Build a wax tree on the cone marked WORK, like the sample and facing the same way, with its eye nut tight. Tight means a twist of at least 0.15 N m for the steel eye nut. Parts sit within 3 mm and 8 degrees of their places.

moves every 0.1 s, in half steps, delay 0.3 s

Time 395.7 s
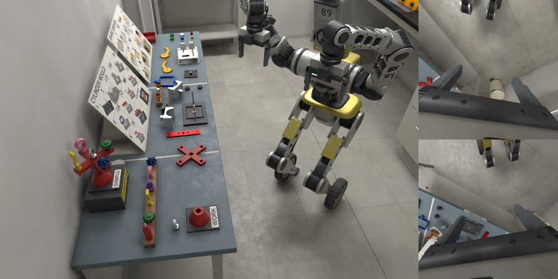C543 R536671551500600500575500434110e538639619 L587666480500600500575500434110e649637506

hold
R500496500 L500496500
R500484500e500484500 L500484500e500484500
R500470500e500468500 L500470500e500466500
R500456500e500458500 L500456500e500458500
R500448500e502456498 L500448500e494458501
R500448500e502456498 L500448500e494458501
R500456500e500458500 L500456500e498458500
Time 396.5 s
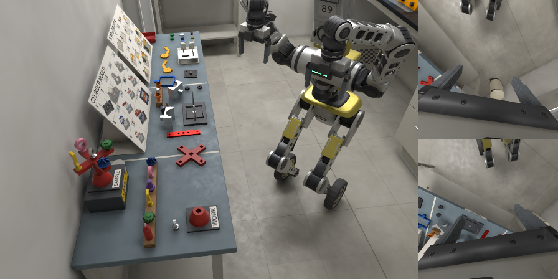C543 R536666551500600500575500434110e538635619 L587661480500600500575500434110e649634507

R500462500e500458500 L500462500e502458500
R500460500e500458500 L500460500e502458500
R500456500e500458500 L500456500e500458500
R500458500e500458500 L500458500e500458500
R500462500e500458500 L500462500e502458500
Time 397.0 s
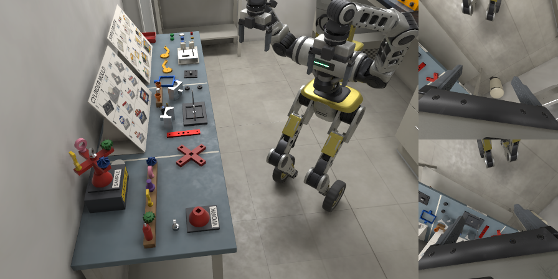C543 R536653551500600500575500434110e539624619 L587649480500600500575500434110e648622507

R500470500e496460503 L500470500e506458499
R500482500e497472505 L500482500e506470497
hold
hold
hold
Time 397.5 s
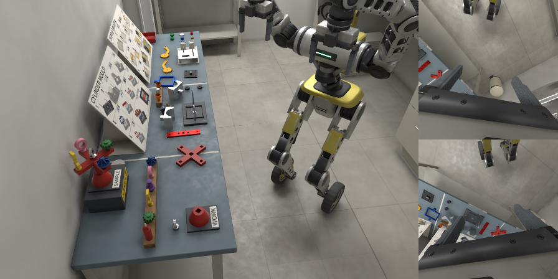C543 R536643551500600500575500434110e538613619 L587639480500600500575500434110e649611507

hold
hold
B502500501
B509500502
B519500505
B528500507
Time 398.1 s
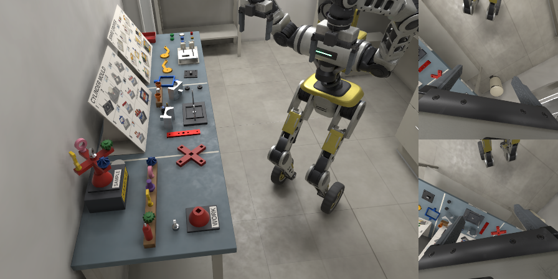C543 R536643551500600500575500434110e538611619 L587638480500600500575500434110e649609506

R497502496 B537500510
B544501512
B551501514
B557501515
B563501517
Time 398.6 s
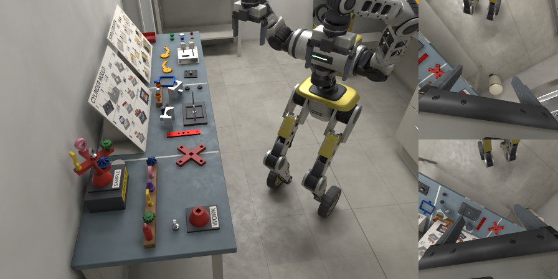C543 R528643539500600500577500436110e530611609 L581638469500600500577500436110e643609498

B566501518
B569501518
B570501519
B570501519
B569501519
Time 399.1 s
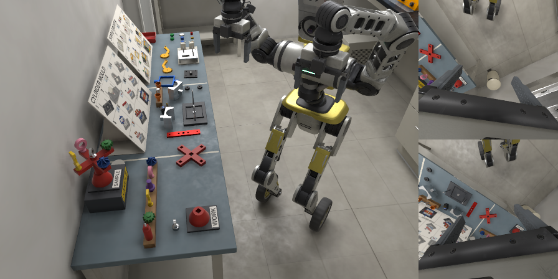C543 R510643507500600500580500441110e509611579 L567639441500600500580500441110e629609475

B567501518
B563501517
B558501515
B552501514
B545501512
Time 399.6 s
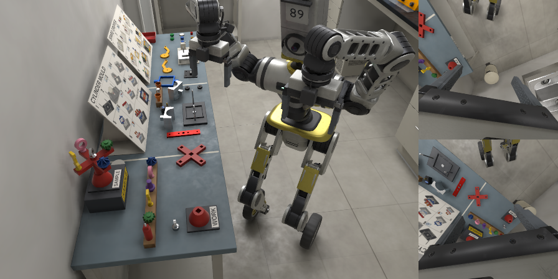C543 R492643470500600500584500446110e486611542 L554639408500600500584500446110e613609447

B538500510
B530500508
B521500506
B511500503
B503500499
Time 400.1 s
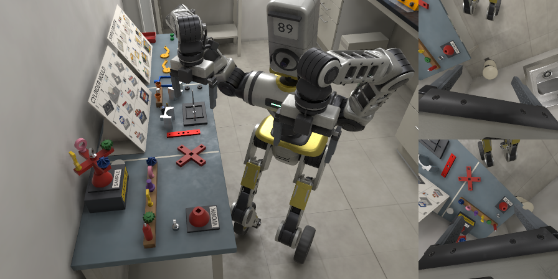C543 R482643445500600500587500450110e472611514 L547639386500600500587500450110e603609425

B500500491
B499500479
B500500467
L498500500 B501500457
R498500502 L498500500 B501500448
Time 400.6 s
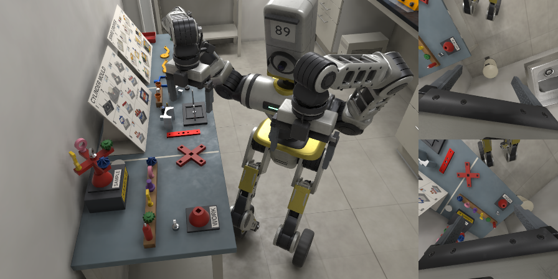C543 R480643442500600500586500449110e469611509 L544638383500600500586500449110e600609420

B500500439
L498500502 B500500432
B500500427
B500500423
B500500421
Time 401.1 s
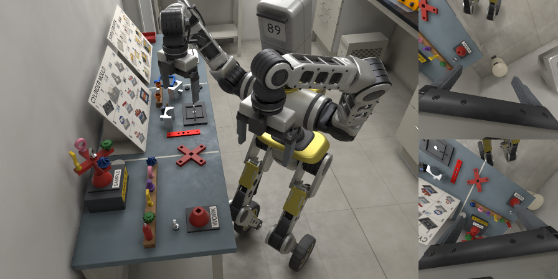C543 R471643459500600500575500434110e472611525 L522639388500600500575500434110e586610415

R500500502 B500500421
L498500500 B500500423
B500500426
L500500500 B500500431
B500500438
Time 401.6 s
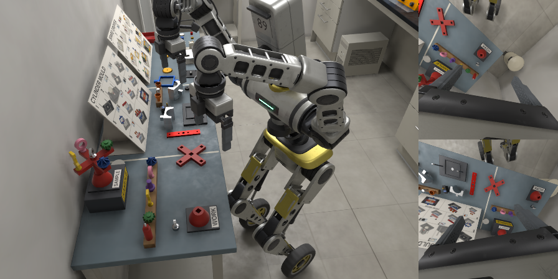C543 R464643488500600500553500415110e484611550 L493639405500600500553500415110e562610413

B500500446
L502500498 B500500456
R500500498 B500500466
B500500477
B500500489
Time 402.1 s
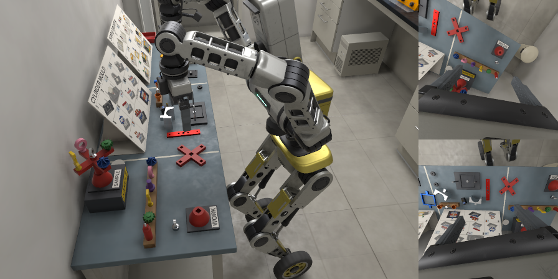C543 R464643512500600500532500405110e499611569 L473639425500600500532500405110e541610416

R500500498 L502500498
hold
hold
R500500500
hold
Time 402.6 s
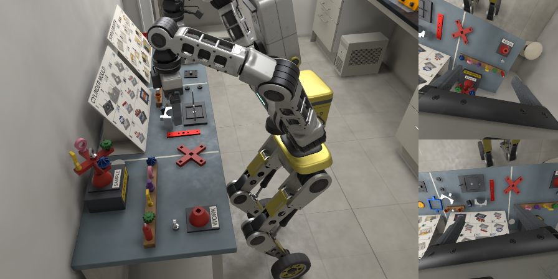C543 R465643517500600500527500404110e505611573 L470638429500600500527500404110e536610417

hold
L495512493500492500460
L489526481500482500460e492514473
L478550465500468500460e485528452
L470570450500456500468e479540441
L465584441500446500500e477546441
L462588437500442500500e478544451
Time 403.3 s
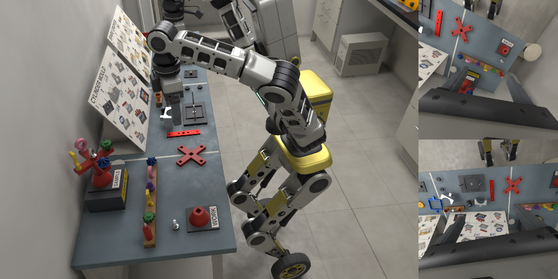C543 R465643517500600500527500404110e505611573 L469641428500600500533500405071e535611415

L462590435500440500500e477546457
L462592435500440500500e475554457
L462592437500440502500e474556461
L460590437500440502500e473556468
L462590437500440500500e469560472
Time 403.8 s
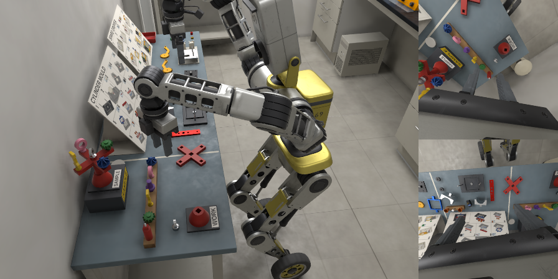C543 R465643517500600500527500404110e505611573 L460663412500600500573500432039e529622401

L462590437500442500500e469558480
L465582443498446500500e472556488
L470570450498454502500e474550492
L478550465500468502500e481536497
L487530478500480500500e488522502
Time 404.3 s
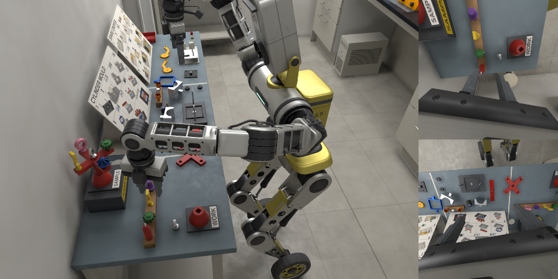C543 R465643517500600500527500404110e505611573 L450688395501600501598500481039e521638393

L492514489498490500500
L497506494498494500500
L500504498
hold
L498502500
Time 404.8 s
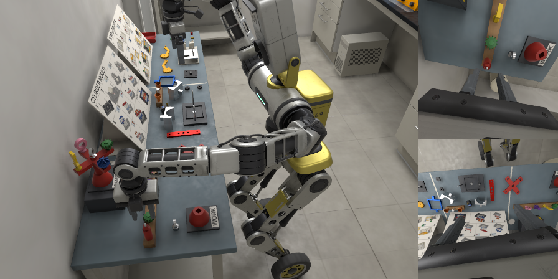C543 R465643517500600500527500404110e505611573 L445700386500600500600500509039e516647392

L498500498
hold
hold
hold
L500514500
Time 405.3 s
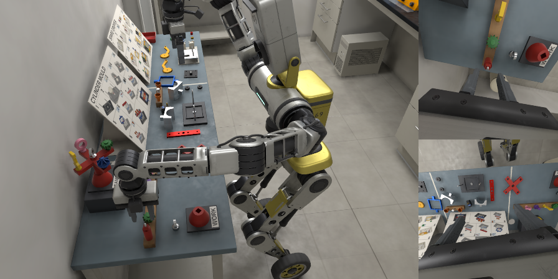C543 R465643517500600500527500404110e505611573 L444700386500600500599500510039e516647392

L498528500500498500500
L498544500
L498554500
L500562500
L500558498
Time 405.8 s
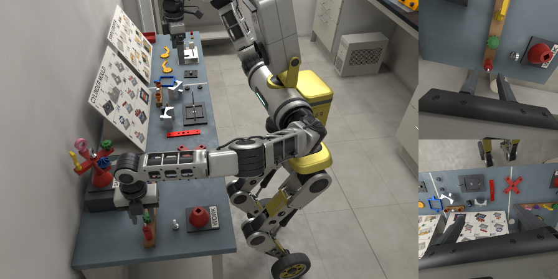C543 R465643517500600500527500404110e505611573 L444704386500600500599500511039e516648392

L500546500
L500532500
L500518500
L500508500
L500504500
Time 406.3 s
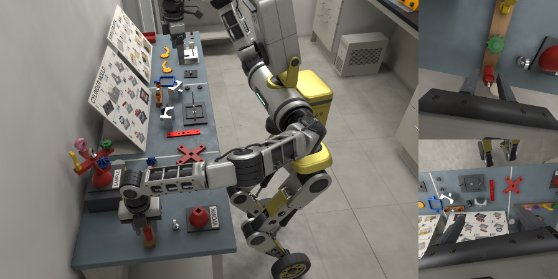C543 R465643517500600500527500404110e505611573 L444718386500600500599500511039e515654390

L500502500502500500461
hold
hold
hold
L500496500
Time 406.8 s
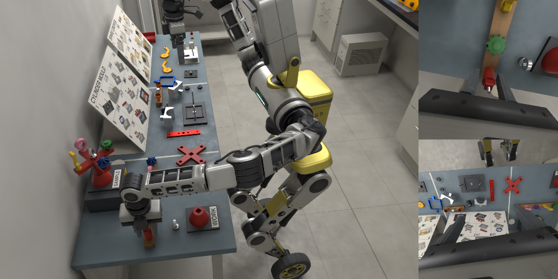C543 R465643517500600500527500404110e505611573 L444720386500600500599500511024e515656390

L500482500
L500464502
L507438505
L520420509500504500500
L550432523500528500500e553450476
L581462538500552500500
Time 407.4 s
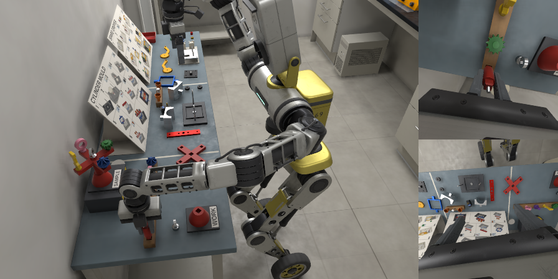C543 R465643517500600500527500404110e505611573 L444715386500600501599500511023e516654390

L600492547500564500500
L605510551500566500500
L601518549502562498500
L590516547502554498500e560506469
L568512534500540498500
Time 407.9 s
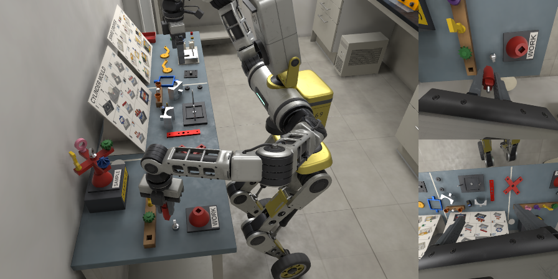C543 R465643517500600500527500404110e505611573 L462704395499600500596501473023e531644382

L544510522500526498500
L522506511502514498500
L511504506502508500500
hold
hold
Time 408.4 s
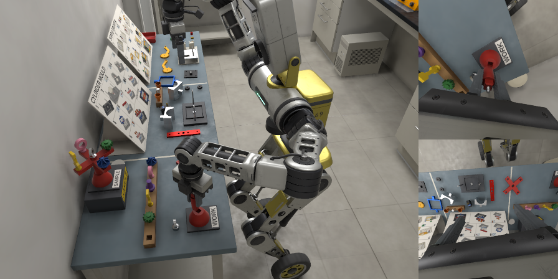C543 R465643517500600500527500404110e505611573 L480707404500600500580500439023e545646374

L500500500
L502500500
hold
hold
hold
L502506500498500500500
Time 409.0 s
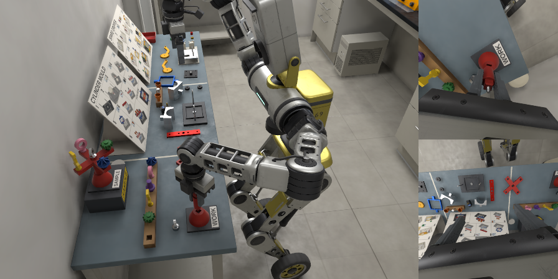C543 R465643517500600500527500404110e505611573 L481707405500600501578501438023e546647374

L504514499
L502522500
L500524500
L500522500
L502518500
L502510500
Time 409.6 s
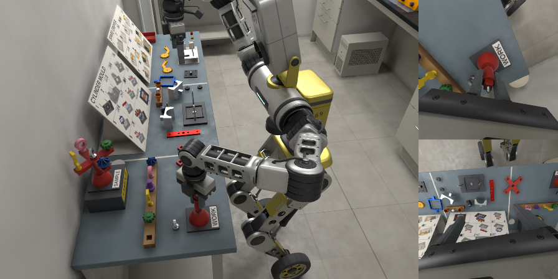C543 R465643517500600500527500404110e505611573 L482711405500600500578500438023e546647373

hold
L502500500500500498500
hold
L502502502500500498511
hold
L500500500
hold
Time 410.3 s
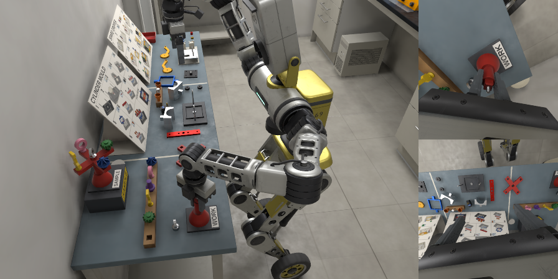C543 R465643517500600500527500404110e505611573 L482714405500600500578500438023e546649373

L500496500
L500484500
L500464500
L498434502e507474509
L500414510500500500538e504464514
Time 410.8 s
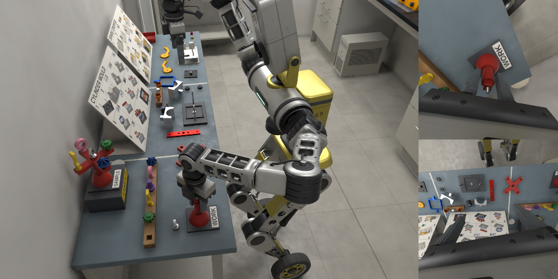C543 R465643517500600500527500404110e505611573 L482714405500600500578500438034e546649373

L495424535500492500500e491462520
L492454564500484500500e472464529
L488494591500476500500e455468537
L488526607500470500500e442472543
L487542613500468500500e433476551
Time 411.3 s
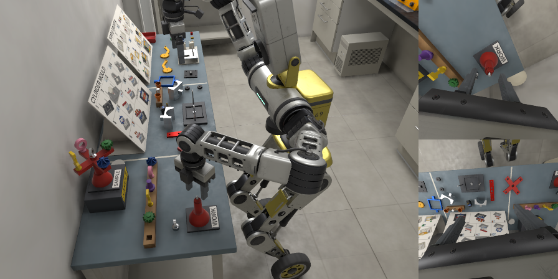C543 R465643517500600500527500404110e505611573 L481697408500600500579500439064e546642376

L487546613500468500500e430480559
L487548615502468500500e429484565
L487546615502468500500e428490574
L487546613502470502500e429494582
L487548613502470502500e434500587
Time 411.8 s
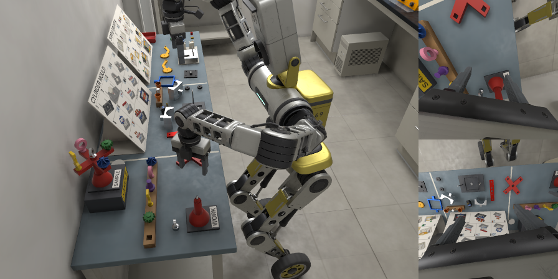C543 R465643517500600500527500404110e505611573 L478702435500600499593499462072e530634388

L486544607502472502500
L488540595500474500500
L490528570500480502500
L495520545502488502500
L496510525502494502500
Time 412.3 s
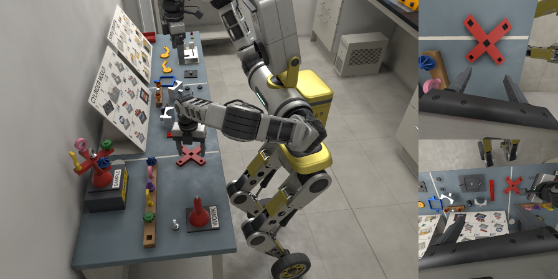C543 R465643517500600500527500404110e505611573 L474715465500600499599499489072e512633410

L498506512
L499502506
L500500502500500500500
L500500502
hold
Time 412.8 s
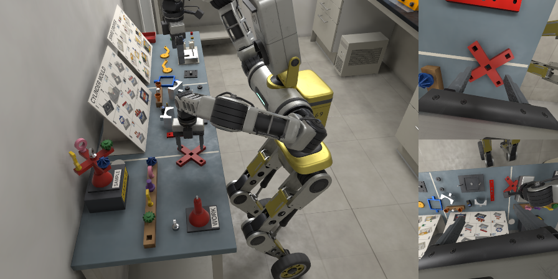C543 R465643517500600500527500404110e505611573 L472719477500600499600500500072e506635420

hold
hold
L498516500502498500500
L496532501
L498542500
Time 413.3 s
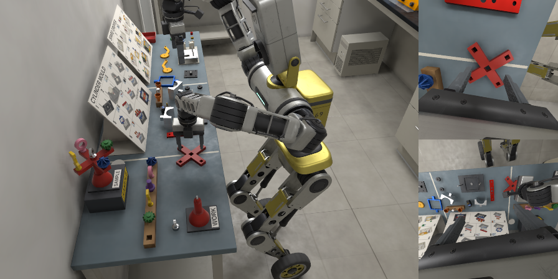C543 R465643517500600500527500404110e505611573 L472720477500600499600500500072e506635421

L500544500
L500532500
L500518500e497502509
hold
L500502500500500500460
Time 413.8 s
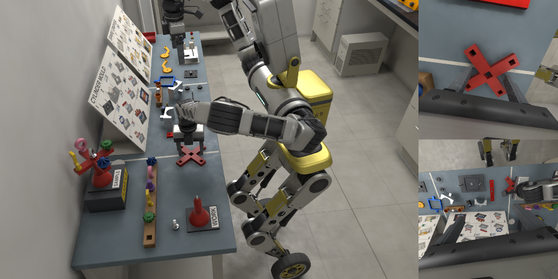C543 R465643517500600500527500404110e505611573 L472729477500600500600500501072e503639422

L500502500500500500460
L500502500500500500460
L500500500500500500490
L500498500500500500490
L500484500500500500490
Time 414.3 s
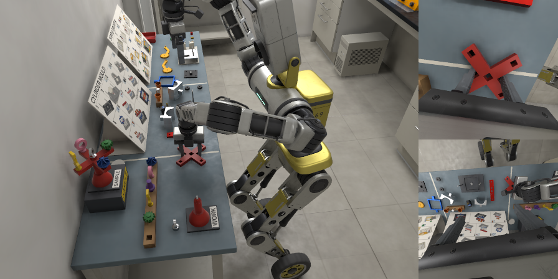C543 R465643517500600500527500404110e505611573 L472730477500600500600500501056e503640423

L499466496
L502442473
L506428446500498500500
L509430416500496500500
L515444397500496500500
L515454388500496498500e566484415
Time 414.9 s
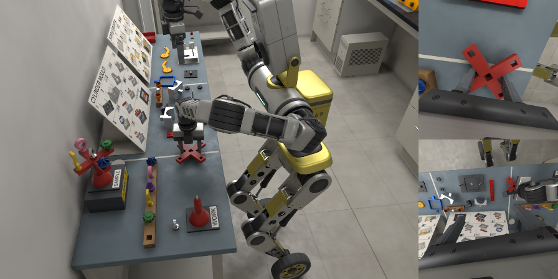C543 R465643517500600500527500404110e505611573 L472723475500600500600500501056e505637420

L513458387498496498500e569490423
L513460385498496500500e572498426
L513460385500496500500e572506428
L515460384500494498500e571510437
L513460385e568518443
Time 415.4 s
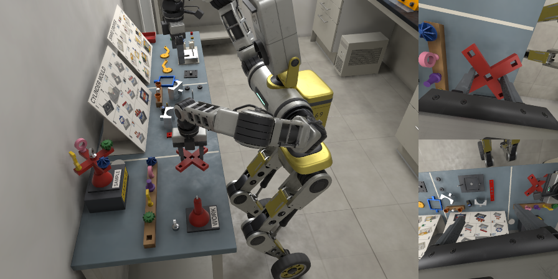C543 R465643517500600500527500404110e505611573 L476708449500600501600500505056e522631398

L513464387498496500500e561534446
L512470393498496500500e554538453
L509484416498496498500
L505498443
L501506467
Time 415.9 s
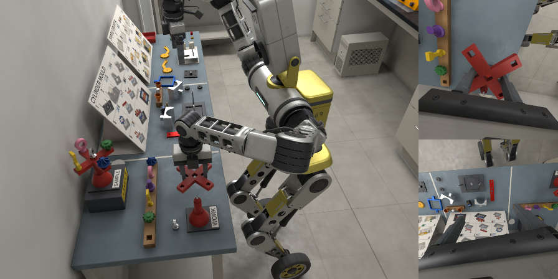C543 R465643517500600500527500404110e505611573 L480698419500600501600500509056e542636381

L500510486
L499508496e499514492
Le497516492
hold
L500500500
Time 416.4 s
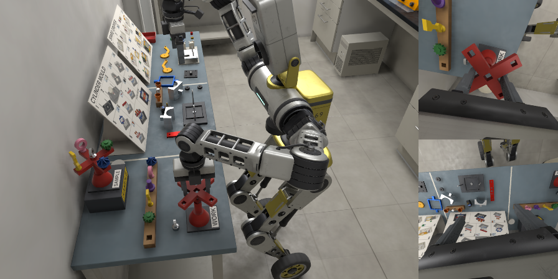C543 R465643517500600500527500404110e505611573 L482697405501600500599499511056e548641376

L500500500
hold
hold
L498504500500500502500
L498510500
L498518500
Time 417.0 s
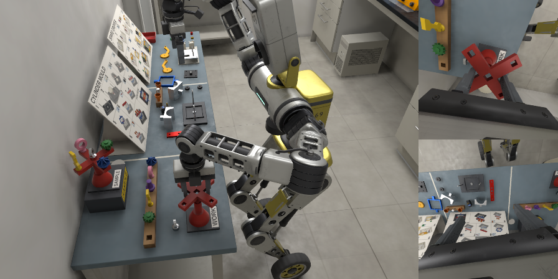C543 R465643517500600500527500404110e505611573 L482697405501600500599499511056e547643375

L500524500
L500526500
L500526500
L500520500
L500514500
